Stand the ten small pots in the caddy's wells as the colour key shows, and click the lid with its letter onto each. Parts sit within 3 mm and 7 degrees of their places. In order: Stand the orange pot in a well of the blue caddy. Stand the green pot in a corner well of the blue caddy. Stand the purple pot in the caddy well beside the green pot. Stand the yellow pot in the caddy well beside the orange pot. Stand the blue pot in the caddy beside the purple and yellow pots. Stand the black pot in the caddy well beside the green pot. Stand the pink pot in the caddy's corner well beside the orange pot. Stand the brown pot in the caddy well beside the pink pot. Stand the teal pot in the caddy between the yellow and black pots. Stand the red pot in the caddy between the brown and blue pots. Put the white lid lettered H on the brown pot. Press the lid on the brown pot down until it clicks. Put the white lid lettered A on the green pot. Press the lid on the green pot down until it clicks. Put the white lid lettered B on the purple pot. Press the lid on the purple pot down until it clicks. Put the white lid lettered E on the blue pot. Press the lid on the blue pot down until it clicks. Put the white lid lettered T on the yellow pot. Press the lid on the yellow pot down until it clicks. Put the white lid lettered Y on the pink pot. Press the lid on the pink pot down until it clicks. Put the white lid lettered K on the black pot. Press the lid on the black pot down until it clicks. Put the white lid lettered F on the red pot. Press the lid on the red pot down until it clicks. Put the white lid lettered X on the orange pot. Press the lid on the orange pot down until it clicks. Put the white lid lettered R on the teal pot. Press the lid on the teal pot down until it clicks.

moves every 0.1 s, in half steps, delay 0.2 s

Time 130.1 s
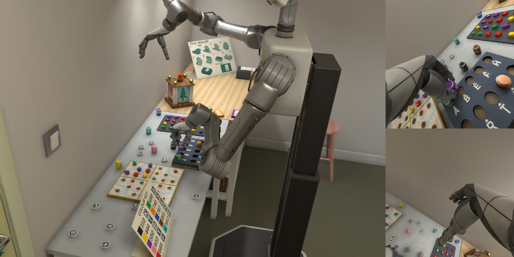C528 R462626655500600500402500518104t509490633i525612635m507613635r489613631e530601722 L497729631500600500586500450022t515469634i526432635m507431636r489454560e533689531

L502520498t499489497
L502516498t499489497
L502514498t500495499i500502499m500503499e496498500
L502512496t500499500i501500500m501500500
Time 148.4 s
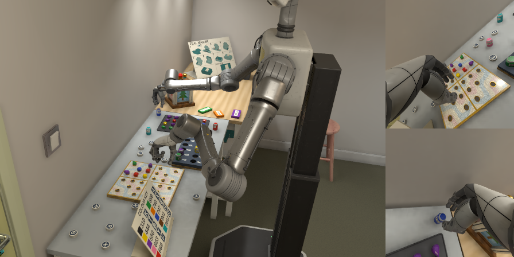C528 R458731752500600500436500577037t514524634i525578635m506577635r489543571e560671708 L480715571500600501594501465037t514476634i526422635m507422635r489456571e538673480

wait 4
L504498500
hold
hold
hold
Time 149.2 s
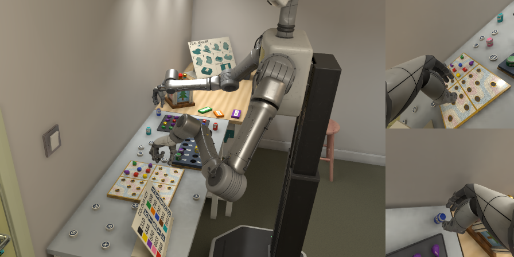C528 R458731752500600500436500577037t514524634i525578635m506577635r489543571e560671708 L480715571499600501594501465037t514476634i526422635m507422635r489456571e538673480

R500514500
R498532500
R500540500
R502536500t500501500i500499500m500499500
R502526498t501504500i500495500m500496500
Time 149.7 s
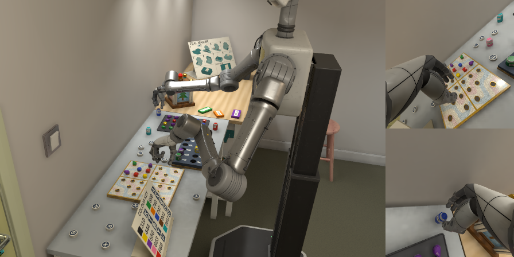C528 R458733753501600500436500577037t514524634i525578635m506577635r489543571e558671707 L480715571499600501594501465037t514476634i526422635m507422635r489456571e538673480

R502516498
Rt501504500i500495500m500496500
Ri500495500m500496500
Rt500503500i500495500m501496500
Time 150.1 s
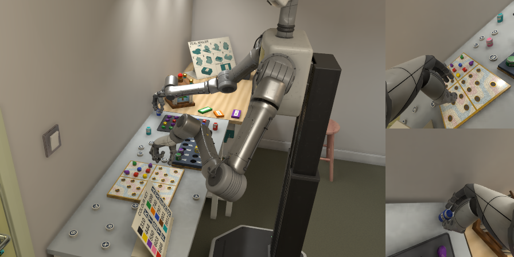C528 R458741753501600500436500577030t515527634i525574635m506574635r489543571e556672704 L480715571499600501594501465037t514476634i526422635m507422635r489456571e538673480

Ri500495500m501496500
Rt500498500i500501500m500496500
Rm500496500
Rt500504499i500497499m500500499
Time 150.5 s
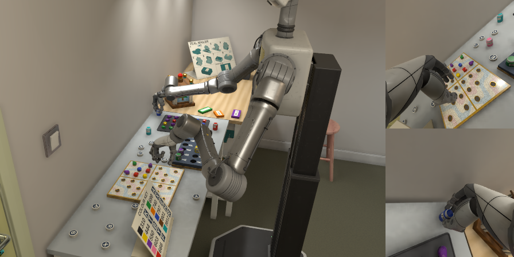C528 R458741753500600500436500577024t515529634i525569636m507569635r489543571e556672704 L480715571500600501594501465037t514476634i526422635m507422635r489456571e538673480

Rt501511498i500493499m500499499r500500498
R502496500t501510498r500500497
R502482500t501510498m500497499r500500497
R502464496t501510498i499493498m499496499r500500497
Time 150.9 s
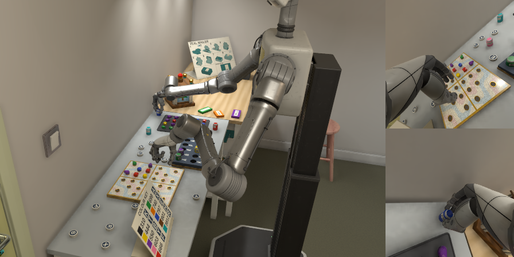C528 R458741753500600500436500577023t515529634i526568635m507568635r489543571e556672704 L480715571500600501594501465037t514476634i526422635m507422635r489456571e538673480

R507442486t501511498m499495499r500500497
R513428471500498500500t501512497i498492497m500495498r500500497
R523438443500490500500t501514497i498491497m500495498r500500497
R534460414500484500500t501516496i498490497m500494498r500501497e556520508
